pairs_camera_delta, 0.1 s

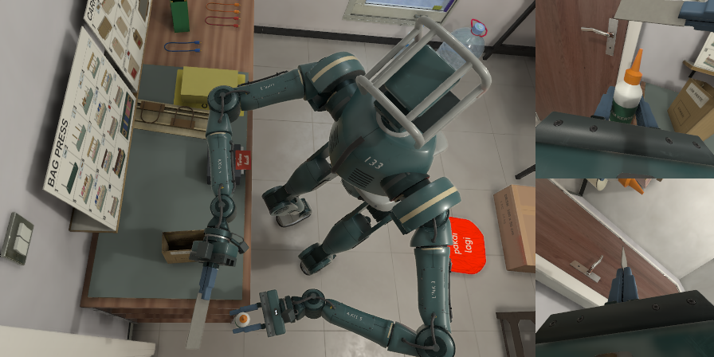R -147 270 926, -18 93 -34, 83 -4 -55, 0. L -83 372 1032, -98 20 -8, -21 -90 37, 34. Base. Camera 1259, 12 -39 -91

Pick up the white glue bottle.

R: position x=+35 y=-1 z=+10 rotation rx=+2.5 ry=+8.0 rz=+0.6 grip=+1 | L: position x=+1 y=+3 z=+4 grip=-5 | base forward=+0 left=+0 turn_left=+0.0
